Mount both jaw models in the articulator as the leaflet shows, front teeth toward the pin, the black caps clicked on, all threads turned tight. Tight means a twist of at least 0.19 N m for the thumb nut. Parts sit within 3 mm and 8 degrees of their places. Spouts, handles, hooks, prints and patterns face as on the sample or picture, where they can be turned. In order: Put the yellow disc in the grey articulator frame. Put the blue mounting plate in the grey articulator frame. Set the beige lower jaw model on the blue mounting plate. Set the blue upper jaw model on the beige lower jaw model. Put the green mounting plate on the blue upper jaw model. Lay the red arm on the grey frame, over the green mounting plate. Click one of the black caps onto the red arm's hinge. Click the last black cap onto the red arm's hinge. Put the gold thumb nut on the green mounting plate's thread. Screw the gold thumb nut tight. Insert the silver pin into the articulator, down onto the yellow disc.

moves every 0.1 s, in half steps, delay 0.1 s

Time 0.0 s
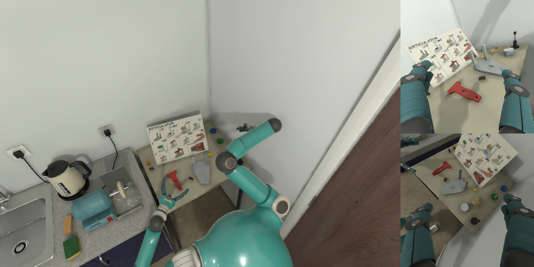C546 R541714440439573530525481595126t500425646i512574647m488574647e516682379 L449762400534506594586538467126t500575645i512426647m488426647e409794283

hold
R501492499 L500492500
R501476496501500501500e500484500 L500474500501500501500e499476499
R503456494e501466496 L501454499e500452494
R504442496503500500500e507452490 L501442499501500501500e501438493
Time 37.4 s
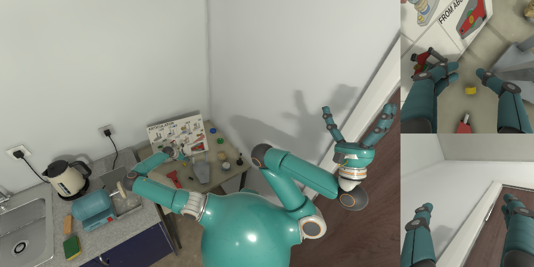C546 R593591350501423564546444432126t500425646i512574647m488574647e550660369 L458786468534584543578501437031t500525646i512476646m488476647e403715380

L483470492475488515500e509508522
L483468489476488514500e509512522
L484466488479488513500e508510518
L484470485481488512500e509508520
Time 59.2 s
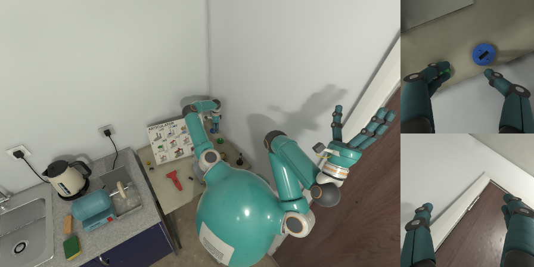C546 R595591348532423556507444418126t500425646i512574647m488574647e567660386 L514784538500600498504502600063t500541645i512460647m488460647e477698482

L494518533
L498512514
L499506504
hold
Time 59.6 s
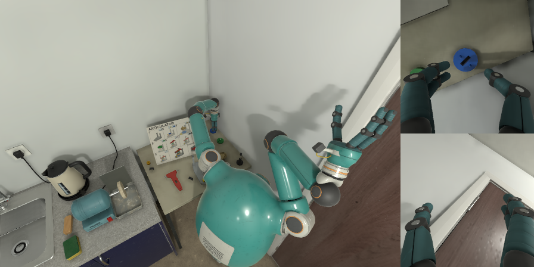C546 R595591348532423556507444418126t500425646i512574647m488574647e567660386 L513788544500600498505502600063t500541645i512460647m488460647e481701484

R500500500
hold
L500500500
L497504500
L494510497
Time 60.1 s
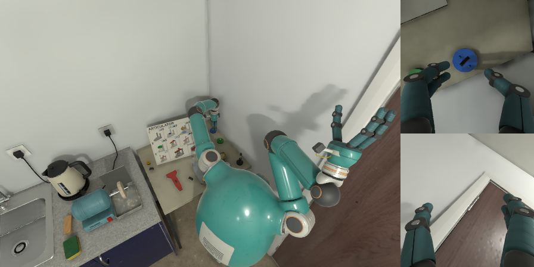C546 R595591348532423556507444418126t500425646i512574647m488574647e567660386 L513788544500600499504501600063t500541645i512460647m488460647e481701484

L490518496
L489524495503500500500
L491526495
L493524496
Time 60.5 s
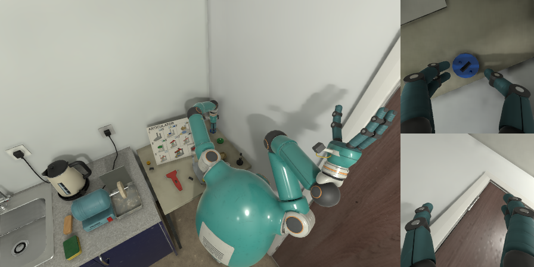C546 R595591348532423556507444418126t500425646i512574647m488574647e567660386 L511792543500600500504500600063t500541645i512460647m488460647e479702484

L497518500
L500512500
hold
hold
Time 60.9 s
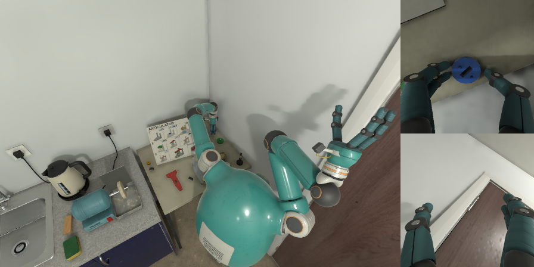C546 R595591348532423555507444418126t500425646i512574647m488574647e567660386 L511795543500600500504500600063t500541645i512460647m488460647e479704484

hold
Lt500496500i500504500m500504500
L500504500t500495500i500505500m500505500
Lt500495500
Lt500495500i500505500m500505500
Lt500495500i500505500m500505500
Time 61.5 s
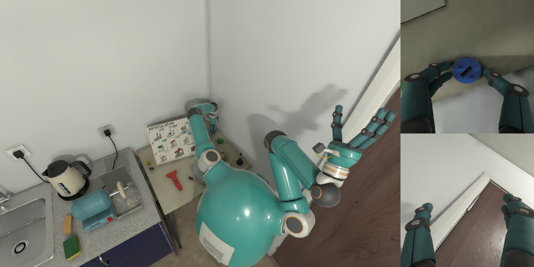C546 R595591348532423555507444418126t500425646i512574647m488574647e567660386 L511795543500600500504500600056t500537645i512463647m488463646e479704484

Lt500495500i500505500m500505500
Lt500495500i500505500m500505500
Lt500500499i500505500m500501500
Lt500495499i500503499m500503499
Lt500489498i500507499m500507499
Lt500484497i500511498m500511498
hold
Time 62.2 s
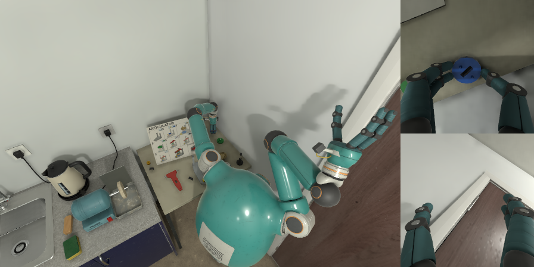C546 R595591348532423555507444418126t500425646i512574647m488574647e567660386 L511795543500600500504500600049t500533645i512466646m488467646e479704484

Li500512498m500512498
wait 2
L500498500
L501490496
L508472483
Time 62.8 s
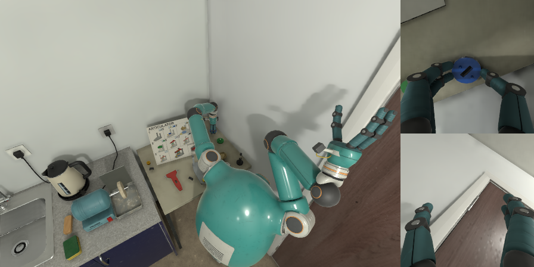C546 R595591348532423556507444418126t500425646i512574647m488574647e567660386 L511795543500600500504500600048t500532645i512467646m488467646e479703484

L517458464
L526444443
L533438427
L540436414e465454476
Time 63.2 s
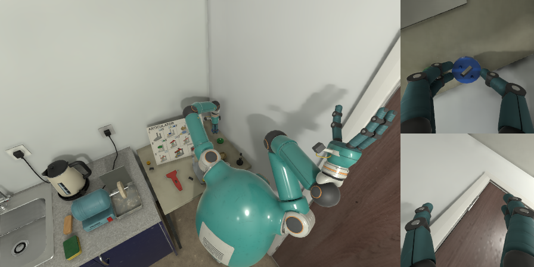C546 R595591348532423555507444418126t500425646i512574647m488574647e567660386 L515785534500600500504500600048t500532645i512467646m488467646e474697481

L544442407e469466474
L546446404e471478478
L545452405e478482482
L545458405e488482486
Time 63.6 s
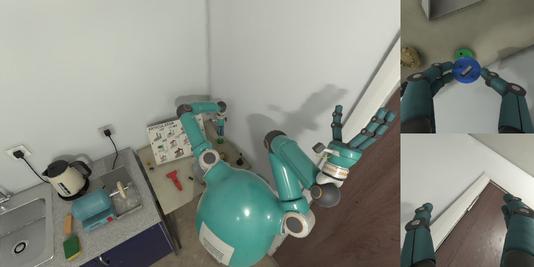C546 R595591348532423555507444418126t500425646i512574647m488574647e567660386 L526772511500600500504500600048t500532645i512467646m488467646e465689475

L544464404
L545470402
L546472404
L546482404
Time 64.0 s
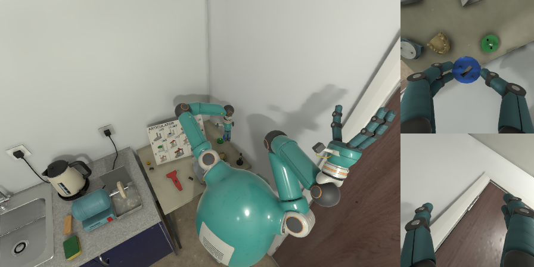C546 R595591348532423555507444418126t500425646i512574647m488574647e567660386 L534765493500600500504500600048t500532645i512467646m488467646e464686473

L546488404
L546492404e546474507
L545498405e554470507
L544506404e564472508
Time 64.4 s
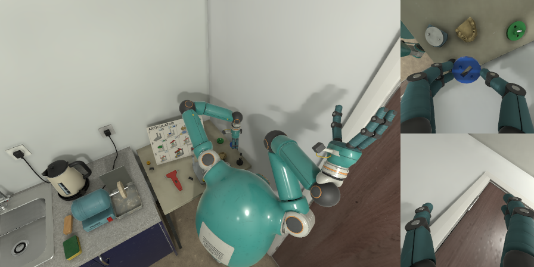C546 R595591348531423555507444418126t500425646i512574647m488574647e567660386 L545763470500600500504500600048t500532645i512467646m488467646e474680475

L545512402e580476509
L546514404e588474506
L545522405e598478504
L542530411e602486500
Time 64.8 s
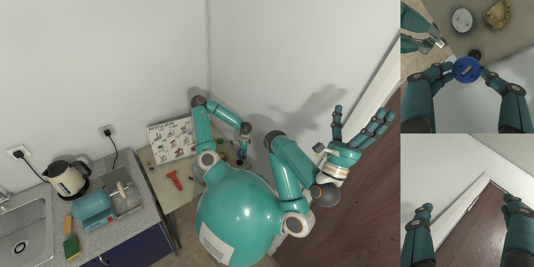C546 R595591348532423555507444418126t500425646i512574647m488574647e567660386 L553766452500600500504500600048t500532645i512467646m488467646e487676476

L538536421
L528542438
L518548457
L511546477
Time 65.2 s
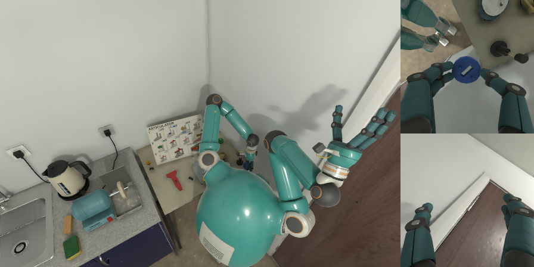C546 R595591348532423555507444418126t500425646i512574647m488574647e567660386 L560775435499600500504500600048t500532645i512467646m488467646e513675475

L504540493
L501530499
L500518500
hold
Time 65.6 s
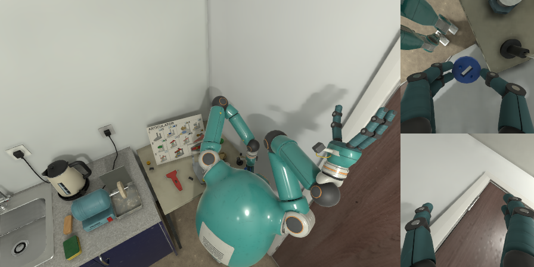C546 R595591348532423556507444418126t500425646i512574647m488574647e567660386 L561782434500600499504501600048t500532645i512467646m488467646e517679476

hold
hold
B498500505
B492499517
L499500499 B483497534
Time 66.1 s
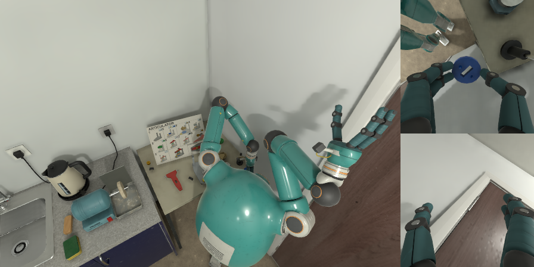C546 R595591349531423556508444418126t500425646i512574647m488574647e566660386 L560782434500600499503501600048t500532645i512467646m488467646e517680476

B476495550
B470495561
B468494566
B469494565
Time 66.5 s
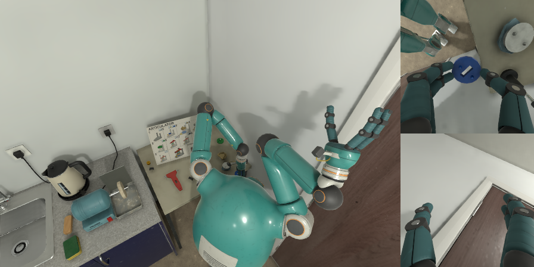C546 R590591348522423560521444420126t500425646i512574647m488574647e558660382 L543782427500600499488501599048t500532645i512467646m488467646e496680465

B472495559
B478496547
B486497531
B494499513
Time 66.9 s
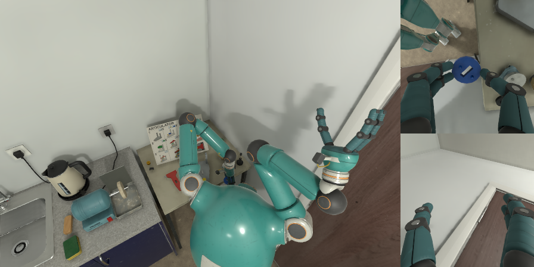C546 R585591346512423563534444424126t500425646i512574647m488574647e546660374 L525782417500600500471500596048t500532645i512467646m488467646e470680443

hold
hold
hold
hold
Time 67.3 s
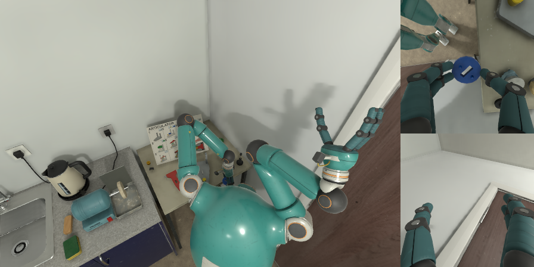C546 R586591348511423563534444425126t500425646i512574647m488574647e546660374 L525782417500600499471501596048t500532645i512467646m488467646e470680443

hold
hold
hold
L490500507500508500500
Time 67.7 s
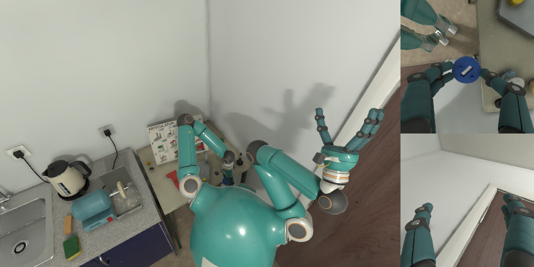C546 R586591347511423563534444425126t500425646i512574647m488574647e546660374 L525782417500600499471501596048t500532645i512467646m488467646e470680443

L476500516500518500500
L456502530500534500500
L439504542500548500500
L421504555500562500500e399510476
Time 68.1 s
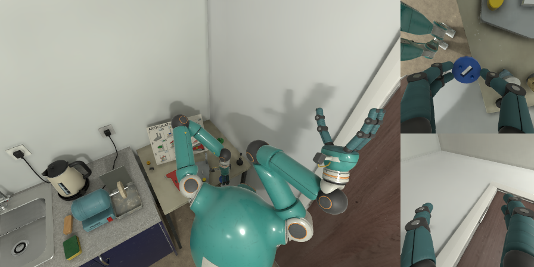C546 R586591347511423563534444425126t500425646i512574647m488574647e546660374 L517783423500600499494501600048t500532645i512467646m488467646e458681441

L411506562500570500500e390508465
L409506562500574500500
L414508559503570500500
L429514549501558501500e422534466
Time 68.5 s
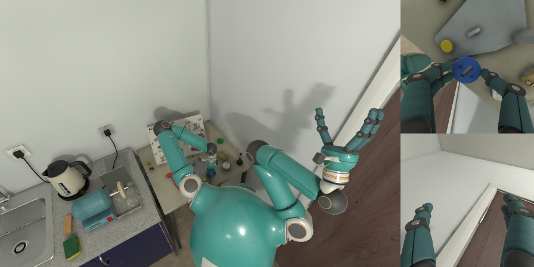C546 R585591347511423563534444425126t500425646i512574647m488574647e546660374 L498784436501600499544500590048t500532645i512467646m488467646e435685433

L449514537501544501500
L468512522501526501500
L486510512500512500500
L497506503500504500500
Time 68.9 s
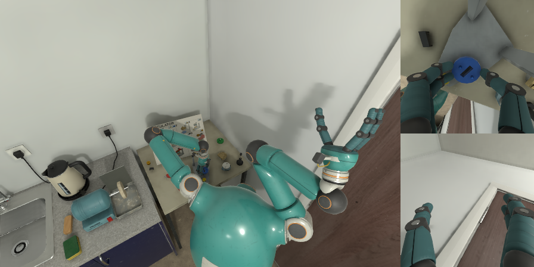C546 R585591347511423563534444425126t500425646i512574647m488574647e546660374 L490787442500600499562500578048t500532645i512467646m488467646e427689430

L500502500
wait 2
L499500499
L494502497
L489504498501500499500
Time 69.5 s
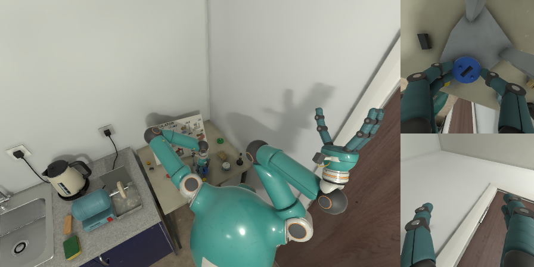C546 R585591347511423563534444425126t500425646i512574647m488574647e546660374 L490787442500600500562500578048t500532645i512467646m488467646e427689430

L487504496
L490502496
L491502497
hold
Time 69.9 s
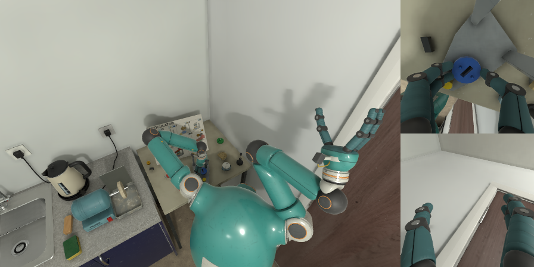C546 R585591347511423563534444425126t500425646i512574647m488574647e546660374 L488788441501600500562499578048t500532645i512467646m488467646e425690428

hold
hold
L500500500
L499502501500498500500
L499506501
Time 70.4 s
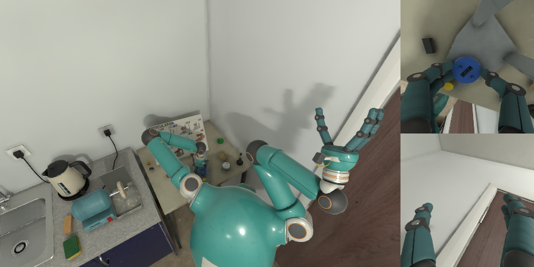C546 R585591347511423563534444425126t500425646i512574647m488574647e546660374 L487788441501600500562499578048t500532645i512467646m488467646e424690428

L499508499499498499500
L499510499
L500510500
L500510500
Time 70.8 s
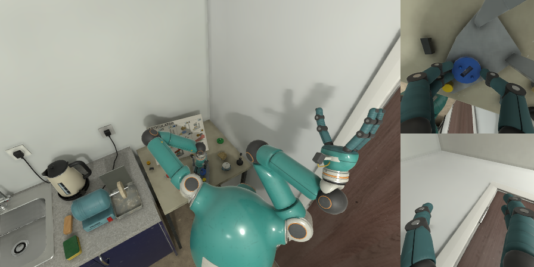C546 R585591347511423563534444425126t500425646i512574647m488574647e546660374 L487790441502600500561499579048t500533645i512467646m488467646e424691428

L497510500e494514500
L497508500
L497506500
L499500501
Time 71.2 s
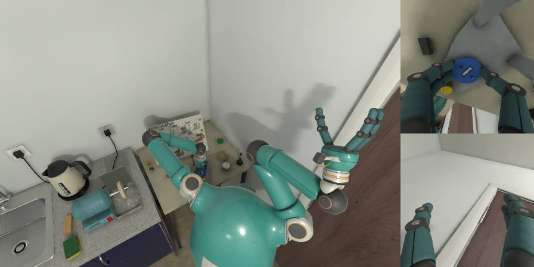C546 R586591347511423563534444425126t500425646i512574647m488574647e546660374 L487791441501600500561499579048t500533645i512467646m488468646e424692428

hold
Lt500484496
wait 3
Lt500492498i500505499m500505499
Lt500501500i500501500m500501500
Lt500502500i500498500m500499500
Lt500502500i500497500m500497500
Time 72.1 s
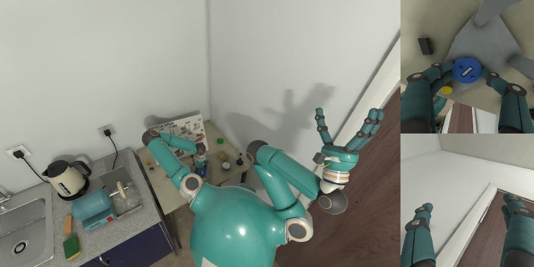C546 R586591347511423563534444425126t500425646i512574647m488574647e546660374 L487791441501600500561499579052t500535645i512466646m488467646e424692428

Lt500503500i500496500m500496500
L500500500t500506500i500493500m500493500
Li500492500
Lm500496500
Li500498500
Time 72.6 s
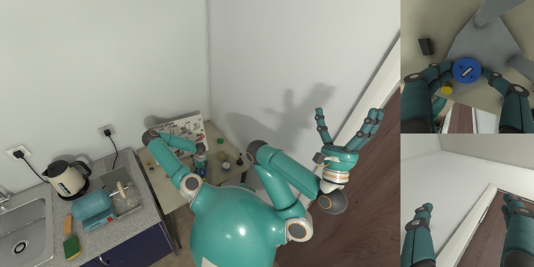C546 R585591347511423563534444425126t500425646i512574647m488574647e546660374 L487791441501600500561499579061t500540645i512461646m488461646e424692428

Li500501500
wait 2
L500494500
L500486500
L507474501
